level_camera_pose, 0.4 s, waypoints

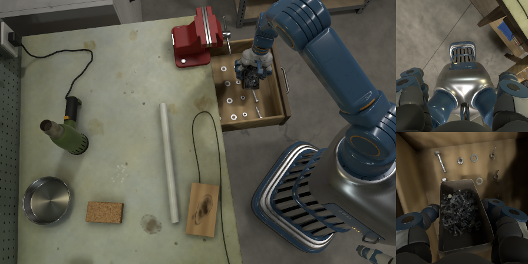R 183 1075 520, -12 94 -30, -99 -10 10, 62, tips 0 -45 116, 15 37 118, -16 44 118. L 404 718 -115, 0 100 0, -79 0 61, 115, tips 0 72 116, 15 -71 117, -15 -71 117. Camera 1944, -1 96 26, 100 1 0
R546769380488594470401490510062t500500500i500500500m500500500 L601679221500600500421500561115t500500500i500500500m500500500

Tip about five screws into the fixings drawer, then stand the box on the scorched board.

R546774387488595471401490510048t500524493i500478493m501486497 L602680220500600500421500561115
